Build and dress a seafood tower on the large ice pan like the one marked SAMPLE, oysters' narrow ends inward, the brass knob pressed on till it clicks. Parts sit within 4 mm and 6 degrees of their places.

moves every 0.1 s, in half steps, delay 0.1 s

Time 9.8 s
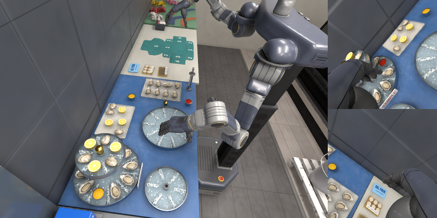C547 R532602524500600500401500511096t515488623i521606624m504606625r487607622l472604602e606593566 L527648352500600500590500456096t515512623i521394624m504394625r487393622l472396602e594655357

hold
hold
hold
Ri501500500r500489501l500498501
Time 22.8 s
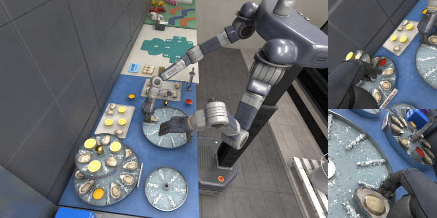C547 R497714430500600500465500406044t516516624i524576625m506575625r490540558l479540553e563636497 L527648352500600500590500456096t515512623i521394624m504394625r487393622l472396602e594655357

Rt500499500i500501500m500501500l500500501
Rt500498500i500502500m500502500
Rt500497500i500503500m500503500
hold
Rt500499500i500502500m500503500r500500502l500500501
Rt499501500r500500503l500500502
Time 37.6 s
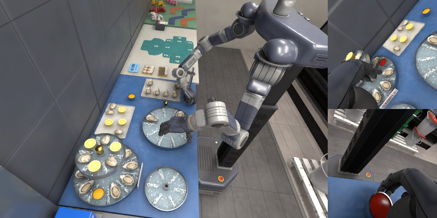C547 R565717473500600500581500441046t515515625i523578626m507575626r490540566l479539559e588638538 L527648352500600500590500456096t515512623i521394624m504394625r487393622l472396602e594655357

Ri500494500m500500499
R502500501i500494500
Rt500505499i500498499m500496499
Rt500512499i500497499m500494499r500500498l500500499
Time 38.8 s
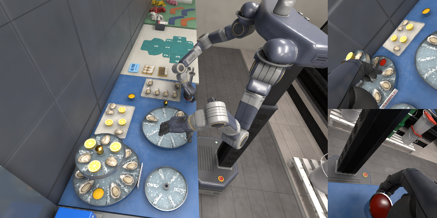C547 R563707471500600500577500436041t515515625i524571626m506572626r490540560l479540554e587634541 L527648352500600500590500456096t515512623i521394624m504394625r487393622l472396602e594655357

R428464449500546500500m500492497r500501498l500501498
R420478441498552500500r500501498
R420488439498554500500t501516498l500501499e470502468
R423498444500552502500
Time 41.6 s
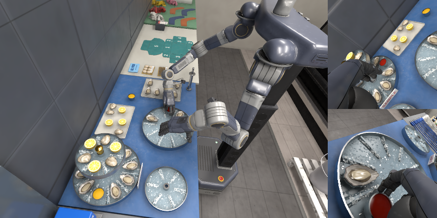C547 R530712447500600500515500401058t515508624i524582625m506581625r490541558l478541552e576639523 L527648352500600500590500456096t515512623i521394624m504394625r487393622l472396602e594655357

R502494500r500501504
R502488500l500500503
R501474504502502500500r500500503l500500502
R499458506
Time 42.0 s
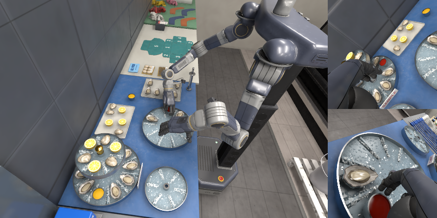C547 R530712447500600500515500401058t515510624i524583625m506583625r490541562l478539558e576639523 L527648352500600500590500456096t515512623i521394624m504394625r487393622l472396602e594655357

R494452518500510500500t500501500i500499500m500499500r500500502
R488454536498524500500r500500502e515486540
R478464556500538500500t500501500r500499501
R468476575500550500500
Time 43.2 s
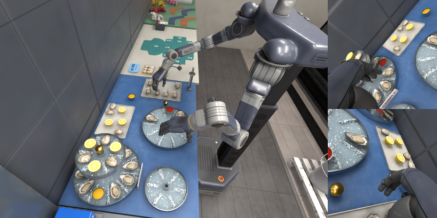C547 R511698487500600500428500430056t515511624i524583625m506582625r490540566l478539559e597637543 L527648352500600500590500456096t515512623i521394624m504394625r487393622l472396602e594655357

R459514590502564501500
R459516590500564500500
R461518587500560500500
R465520580500554502500e482506486
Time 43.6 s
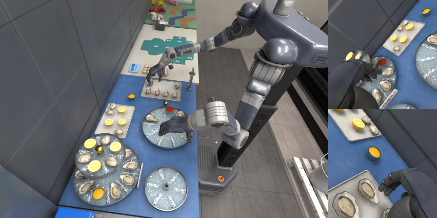C547 R500701510500600500402500478056t515511624i524583625m506582625r490540566l478539559e599640541 L527648352500600500590500456096t515512623i521394624m504394625r487393622l472396602e594655357

R472516564502544501500
R479510544502532500500
R489506523500518500500
hold
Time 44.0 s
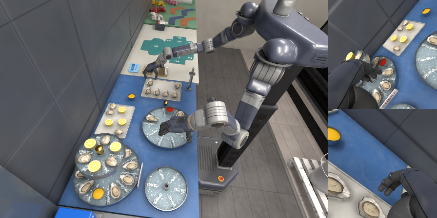C547 R493705525500600500401500512056t515511624i524583625m506582625r490540566l478539559e595641538 L527648352500600500590500456096t515512623i521394624m504394625r487393622l472396602e594655357

hold
hold
hold
hold
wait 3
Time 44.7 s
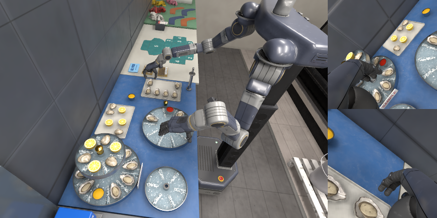C547 R493705526500600500401500515056t515511624i524583625m506582625r490540566l478539559e595641538 L527648352500600500590500456096t515512623i521394624m504394625r487393622l472396602e594655357

R501520496500506500500
R499542494500510500500
R499546496500508500500
R500538500
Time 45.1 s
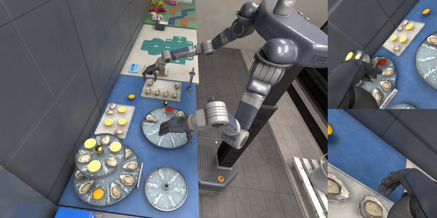C547 R493710525500600500402500519056t515511624i524583625m506582625r490540566l478539559e594643536 L527648352500600500590500456096t515512623i521394624m504394625r487393622l472396602e594655357

R502528500
R502516501t500504500i500496500m500496500
R502508500t500505500i500495500m500495500
R502504500t500505500i500495500m500495500
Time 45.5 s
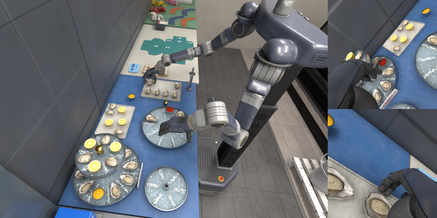C547 R492717525500600500402500520052t515513624i524580625m506580626r490540566l478539559e593644533 L527648352500600500590500456096t515512623i521394624m504394625r487393622l472396602e594655357

R502502500t500504500i500495500m500495500
Rt500504500i500495500m500495500
Rt500499500i500499500m500499500
Rt500504499m500498499
Rt500509499i500498500m500497499r500501498l501500498
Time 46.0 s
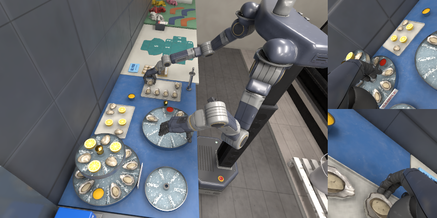C547 R492718525500600500402500520045t515515624i524576625m506575626r490540566l478539559e593644533 L527648352500600500590500456096t515512623i521394624m504394625r487393622l472396602e594655357

Rt501513498i499495499m500495498r500500497
Rr500500497l501501497
R502492501i499494499m500493498r500500497
R502482500m500493499r500500497l500500498
R501466498t500511499r500500497l500500498e503492512
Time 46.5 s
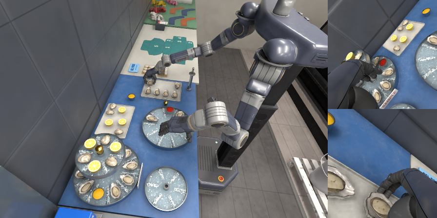C547 R492717525500600500402500520043t516517624i523575625m506575625r490540562l479540556e593644533 L527648352500600500590500456096t515512623i521394624m504394625r487393622l472396602e594655357

R504456493r500500497l500500498e506492515
R511452477500496500500e509496512
R519456457500492500500t500512498r500501497l500501498
R526466436500490500500
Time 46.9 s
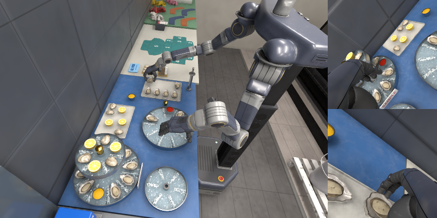C547 R493709522500600500402500519043t515517624i523575625m506575625r490540559l479540554e595643536 L527648352500600500590500456096t515512623i521394624m504394625r487393622l472396602e594655357

R532478418500488500500
R534484410500486500500r499501499l500501499e509514486
R535486403500486500500e505512485
R537488403500486500500
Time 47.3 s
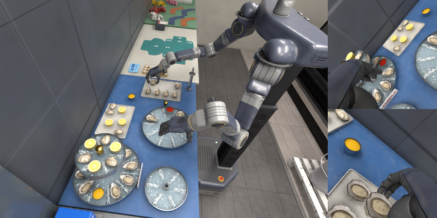C547 R499703505499600500400499510043t515517624i523575625m506575625r490541557l478541552e599647533 L527648352500600500590500456096t515512623i521394624m504394625r487393622l472396602e594655357

R537488403500486498500r500502499l500500499
R537490403500484498500
R537490403500484500500e491508479
R535492405500486500500e485506479
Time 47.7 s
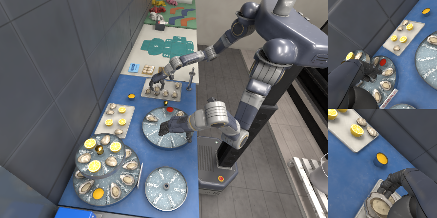C547 R507701483500600500400500499043t515517624i523575625m506575625r490543556l478542551e599650528 L527648352500600500590500456096t515512623i521394624m504394625r487393622l472396602e594655357

R535494405500486500500e482508475
R537494403498484500500e481506472
R537496403498484500500e476504469
R537498405500486500500e471502466
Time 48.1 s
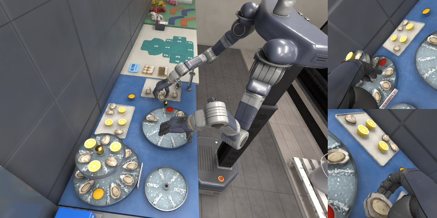C547 R514699465500600500401500489043t515517624i523575625m506575625r490543556l478542551e596652523 L527648352500600500590500456096t515512623i521394624m504394625r487393622l472396602e594655357

R537498405500486500500e467500463
R535500405500486500500e466498461
R535500405498486500500e463496457
R537500405498484500500
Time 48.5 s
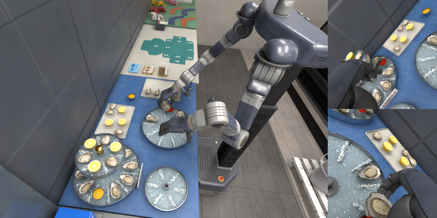C547 R522699443500600501403500477043t515517624i523575625m506575625r490543556l478542551e589652514 L527648352500600500590500456096t515512623i521394624m504394625r487393622l472396602e594655357

R537502405500484500500
R537502403500486500500
R537502403498486500500e461484439
R537504405498486500500e463480437
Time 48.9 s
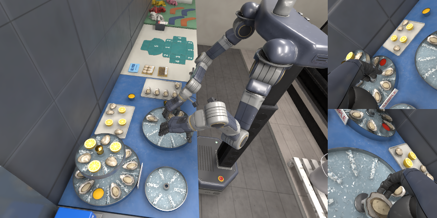C547 R530700421500600501406500466043t515517624i523575625m506575625r490543556l478542551e581650502 L527648352500600500590500456096t515512623i521394624m504394625r487393622l472396602e594655357

R536504407498486500500
R534506416498486500500
R529506432498488500500
R520504454498492500500
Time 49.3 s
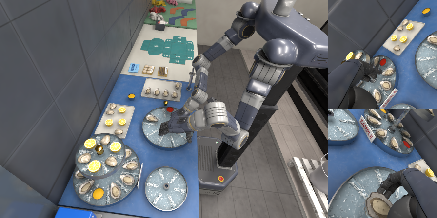C547 R538701397500600500411500455043t515517624i523575625m506575625r490543556l478542551e574646488 L527648352500600500590500456096t515512623i521394624m504394625r487393622l472396602e594655357

R512502473
R506500488500498500500
R504500499
hold
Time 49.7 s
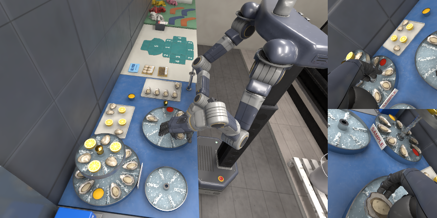C547 R541702390500600500413500452043t515517624i523575625m506575625r490543556l478542551e574645481 L527648352500600500590500456096t515512623i521394624m504394625r487393622l472396602e594655357

hold
hold
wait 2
R501498504
hold
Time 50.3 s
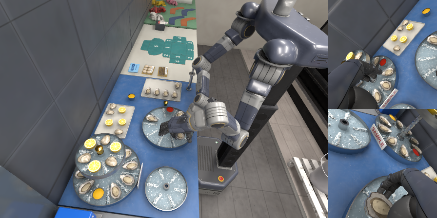C547 R541703390500600500413500451043t515517624i523575625m506575625r490543556l478542551e574645482 L527648352500600500590500456096t515512623i521394624m504394625r487393622l472396602e594655357

hold
hold
R503524503
R503548503
R505548503e504504493
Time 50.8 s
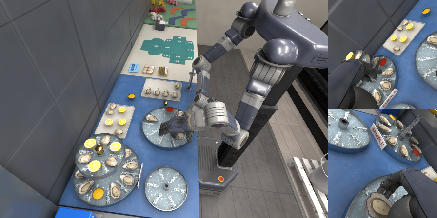C547 R541705390500600500413500451043t515517624i523575625m506575625r490543556l478542551e574645482 L527648352500600500590500456096t515512623i521394624m504394625r487393622l472396602e594655357

R502532501
R500520502
R502514501t500509499i500496500m500495499
R502508501t500503500i500499500m500498500
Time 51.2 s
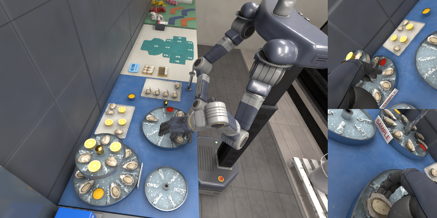C547 R541713390500600500413500451043t515517624i523575625m506575625r490543556l478542551e575646481 L527648352500600500590500456096t515512623i521394624m504394625r487393622l472396602e594655357

Rt500499500i500501500m500501500
Rt500498500i500502500m500502500
Rt500497500i500503500m500503500
Ri500503500m500503500
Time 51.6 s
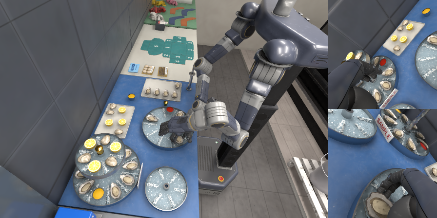C547 R541714390500600500413500451046t515515624i524577625m506576626r490543556l478542551e576646480 L527648352500600500590500456096t515512623i521394624m504394625r487393622l472396602e594655357

Rt500499500i500502500m500503500r500499502l500499501
Rr500498504l501499504
R503490503r500499503l501499503
R503480503
R501466506500502500500r500500502l500500502
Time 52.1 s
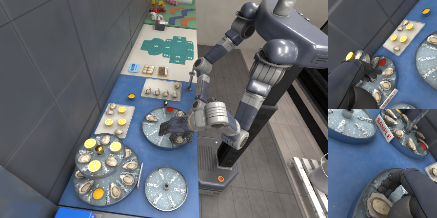C547 R541714390500600500413500451051t515513624i524579625m506580626r490542559l478540554e576646481 L527648352500600500590500456096t515512623i521394624m504394625r487393622l472396602e594655357

R501454512t500498500i500503500m500503500
R501452531500506500500r500497504
R502458551500510500500r500498504l500500502e504508544
R501470576500514500500e516516560
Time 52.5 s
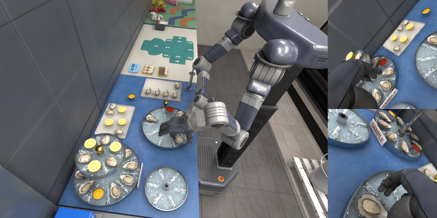C547 R541705394500600500411500454054t515512624i524581625m506582626r490541562l478540556e575647485 L527648352500600500590500456096t515512623i521394624m504394625r487393622l472396602e594655357

R502480596500516500500r500500502l500500502e535524572
R502486606502518500500r500500502e552528574
R501490609502518500500e563528569
R501494609500518500500e571526566
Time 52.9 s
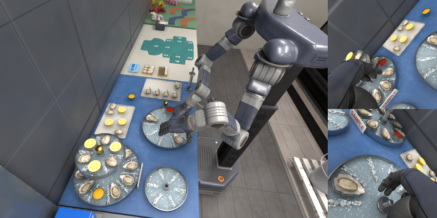C547 R541700410500600499407500463055t515512624i524582625m506583626r490540565l478540558e583652500 L527648352500600500590500456096t515512623i521394624m504394625r487393622l472396602e594655357

R501496609500520500500l501499502e576520560
R502498606502520500500l501499501e574512553
R502500604502518500500e560500556
R500504607502518500500e542488566
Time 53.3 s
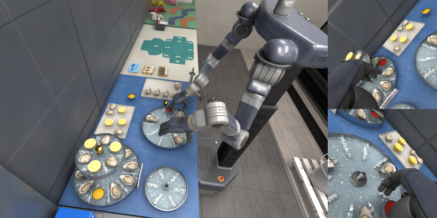C547 R541698437500600499402500479056t515511624i524582625m506583626r490540566l479540559e600657514 L527648352500600500590500456096t515512623i521394624m504394625r487393622l472396602e594655357

R501508609502518500500e529476573
R501512609502520500500e528466576
R503514608502520500500e531462571
R503516608502518500500e534462566
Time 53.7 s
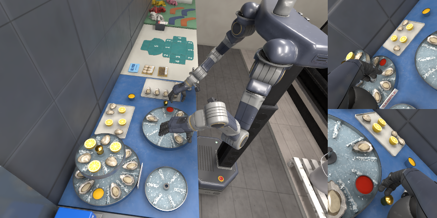C547 R540699457500600500400500491056t515511624i524582625m506583626r490540566l479539559e608652530 L527648352500600500590500456096t515512623i521394624m504394625r487393622l472396602e594655357

R502518606500518500500
R502516596500518500500
R501514582500516498500
R502510559500510498500
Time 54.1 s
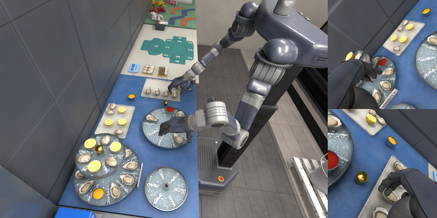C547 R540703483499600500400499508056t515511624i524582625m506583626r490540566l479539559e617643543 L527648352500600500590500456096t515512623i521394624m504394625r487393622l472396602e594655357

R502506536502506500500
R502502516
R501500504
hold
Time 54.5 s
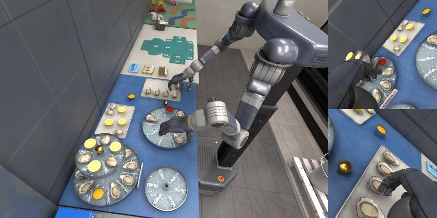C547 R540705492500600500401500513056t515511624i524582625m506583626r490540566l479539559e620640546 L527648352500600500590500456096t515512623i521394624m504394625r487393622l472396602e594655357

hold
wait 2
R501500498
hold
hold
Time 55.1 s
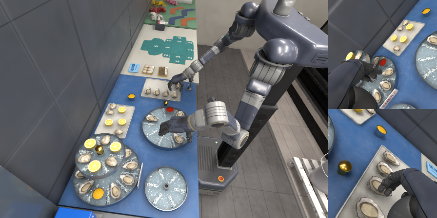C547 R540705492500600500401500513056t515511624i524582625m506583626r490540566l479539559e620641546 L527648352500600500590500456096t515512623i521394624m504394625r487393622l472396602e594655357

hold
R502520500498504500500
R502542500498508500500
R502546500500506500500
R502538500
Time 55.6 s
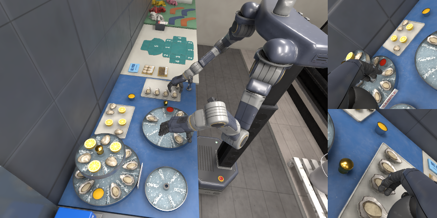C547 R540710492500600500401500516056t515511624i524582625m506583626r490540566l479539559e621643544 L527648352500600500590500456096t515512623i521394624m504394625r487393622l472396602e594655357

R502528501
R502518501t500504500i500496500m500495500
R502508501t500505500i500495500
R502504500t500505500i500495500m500495500
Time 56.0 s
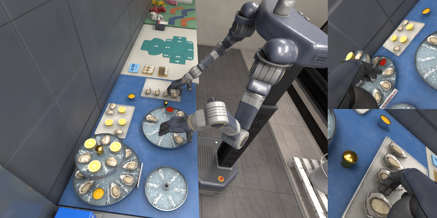C547 R540716492500600500401500517055t515512624i524582625m506583626r490540566l479539559e621645541 L527648352500600500590500456096t515512623i521394624m504394625r487393622l472396602e594655357

Rt500504500i500495500m500494500
R502502500t500504500i500495500m500494500
Rt500501500i500499500m500499500
Rt500506499i500499500m500499499r500501499
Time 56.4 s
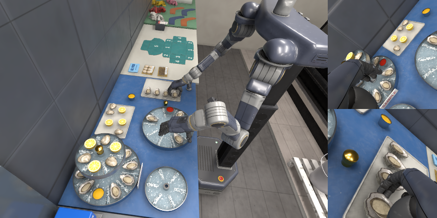C547 R540717492500600500401500517045t515516625i524576625m506576626r490540566l479539559e621645541 L527648352500600500590500456096t515512623i521394624m504394625r487393622l472396602e594655357

Rt501511498i499497499m500496498r500500497l500500497
Rt501512498i499495499m500495498l501500497
Rt501512498i499494499m500493498r500500497
Rr500500497l501501498
R502496500r500500497l500500498
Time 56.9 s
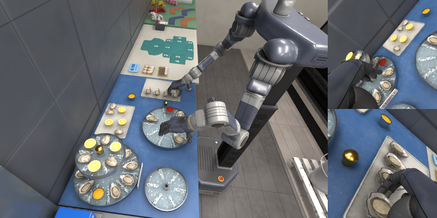C547 R540718492500600500401500517043t515518624i523576625m506576625r490540563l479539557e621645541 L527648352500600500590500456096t515512623i521394624m504394625r487393622l472396602e594655357

R502488500m500494499r500500497l500500498
R502474500r500500497l500500498
R503458497
R505448485500494500500r500501498l500501498
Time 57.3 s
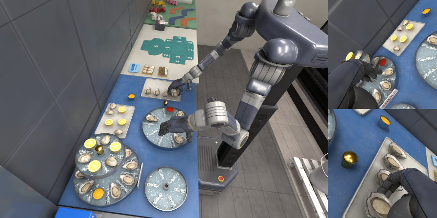C547 R540716492500600500401500517043t515518624i523576625m506576625r490540560l479540554e621644542 L527648352500600500590500456096t515512623i521394624m504394625r487393622l472396602e594655357

R508446465500484500500
R511452442500474500500
R514462421500466500500t500511498r500501499l500501499
R517474406500460500500
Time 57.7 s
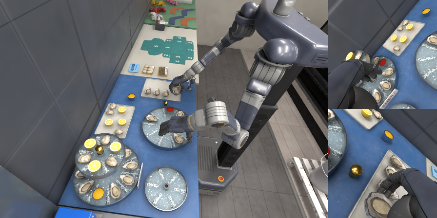C547 R541705486500600500400500509043t515518624i523576625m506576625r490540558l478541552e618642544 L527648352500600500590500456096t515512623i521394624m504394625r487393622l472396602e594655357

R517482397500456500500e443506485
R519488397500454502500r499501499
R519492397500454502500
R519496395498456500500
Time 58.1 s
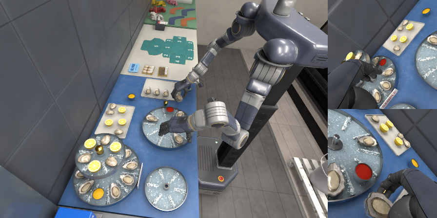C547 R545699462500600501404500472043t515518624i523576625m506575625r490541557l478542551e606644540 L527648352500600500590500456096t515512623i521394624m504394625r487393622l472396602e594655357

R519498397498456500500
R519498397500454500500
R519500397500454500500e432500446
R519502397498456500500e429494443
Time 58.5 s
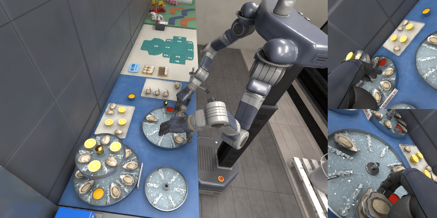C547 R549699438500600501419500441043t515518624i523576625m506575625r490542556l478542551e593647529 L527648352500600500590500456096t515512623i521394624m504394625r487393622l472396602e594655357

R517504397498456500500e430488436
R516508404498458500500e433484434
R515508414498462500500e440480438
R512508436498472500500e455482449
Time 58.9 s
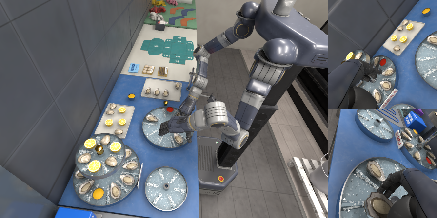C547 R553700418500600501441501419043t515518624i523576625m506575625r490542556l478542551e578645515 L527648352500600500590500456096t515512623i521394624m504394625r487393622l472396602e594655357

R507506459498482500500
R504504481498490500500
R503500495
hold
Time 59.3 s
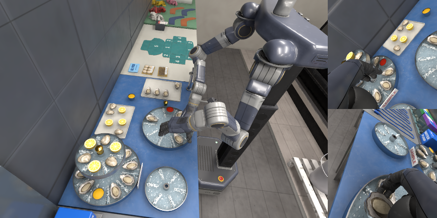C547 R555702405501600501458501409043t515518624i523576625m506575625r490542556l478542551e571642506 L527648352500600500590500456096t515512623i521394624m504394625r487393622l472396602e594655357

hold
hold
hold
hold
R503498503
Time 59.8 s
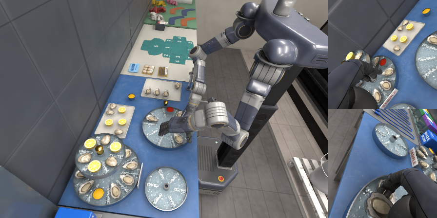C547 R555702405500600500458500409043t515518624i523576625m506575625r490542556l478542551e571642507 L527648352500600500590500456096t515512623i521394624m504394625r487393622l472396602e594655357

hold
hold
hold
R500526500500502502500
R500550498
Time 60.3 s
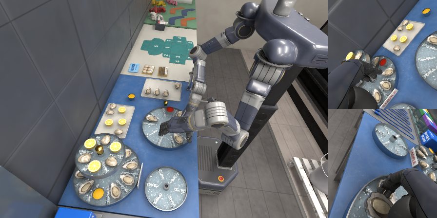C547 R555702405500600500458500409043t515518624i523576625m506575625r490542556l478542551e571642507 L527648352500600500590500456096t515512623i521394624m504394625r487393622l472396602e594655357

R502548500
R500532502
R500522502
R502514501t500509499i500495499m500495499r500501500
